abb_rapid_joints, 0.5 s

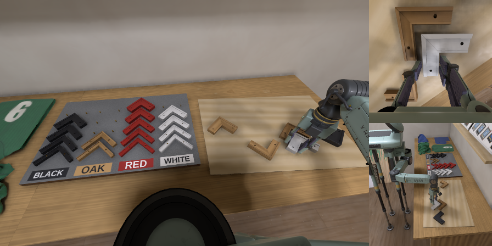R joints 109 95 -86 91 -85 94 34, 478 -488 34, 0 0 -100, -77 -63 0, 41. Torso joints 620. Base. Head -8 50. Camera 232 -11 525, 64 -9 -77, -14 -99 0
MoveAbsJ [108.6,94.7,-85.7,91.3,-85.0,94.2,33.7], vmax, fine, tool0;
g_MoveTo 41.4;
Set_torso [620.0];
Set_base [0.0,0.0,0.0];
Set_head [-8.1,49.9];

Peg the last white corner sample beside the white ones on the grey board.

MoveAbsJ [108.7,94.3,-86.1,91.4,-85.3,93.8,33.7], vmax, fine, tool0;
g_MoveTo 27.4;
Set_base [0.0,-0.1,0.0];
Set_head [-8.0,49.9];
